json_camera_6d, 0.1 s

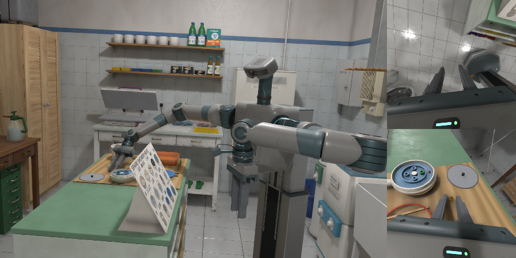R -477 243 1938, -37 78 -50, -88 -13 45, 29. L 143 261 1054, -5 98 18, -29 -19 94, 44. Base. Camera 640, 5 -98 -18
{"right": {"position": [-0.477, 0.243, 1.938], "rotation": [-0.285, -0.614, -0.736, -0.883, -0.132, 0.451], "gripper": 0.029}, "left": {"position": [0.143, 0.261, 1.054], "rotation": [-0.955, 0.005, -0.296, -0.292, -0.186, 0.938], "gripper": 0.044}, "base": [0.000, 0.000, 0.000]}

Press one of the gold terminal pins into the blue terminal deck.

{"right": {"position": [-0.477, 0.234, 1.935], "rotation": [-0.275, -0.563, -0.780, -0.894, -0.150, 0.423], "gripper": 0.029}, "left": {"position": [0.143, 0.261, 1.054], "rotation": [-0.955, 0.006, -0.296, -0.292, -0.186, 0.938], "gripper": 0.044}, "base": [0.000, 0.000, 0.000]}
